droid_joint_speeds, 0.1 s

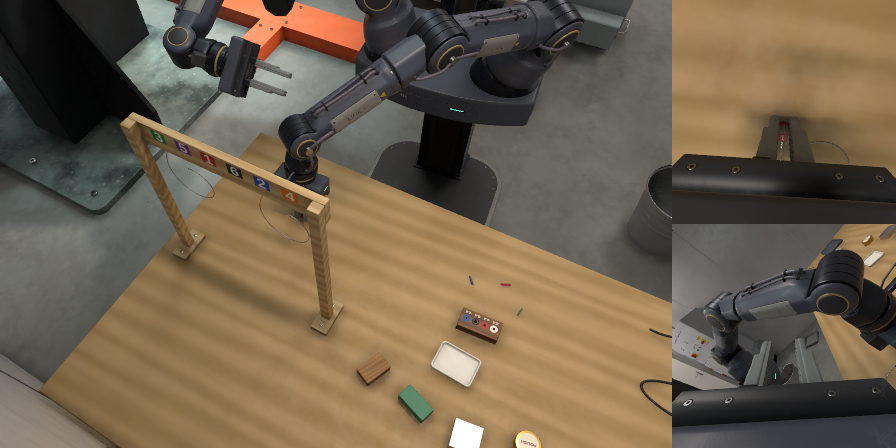R joints 65 48 58 83 21 86 -61, 459 -254 263, -3 99 -13, 70 -7 -71, 25. L joints -37 86 -7 36 -14 64 40, 585 -173 13, 13 0 -99, -3 -100 0, 11. Torso joints 502. Camera 1157 190 979, -50 -24 -83, -40 92 -3

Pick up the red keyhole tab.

[-0.01, -0.01, 0.00, 0.03, 0.01, -0.04, 0.00, 0.77, 0.03, -0.33, 0.07, 0.42, 0.02, -0.24, -0.11, 1.00, 0.000]
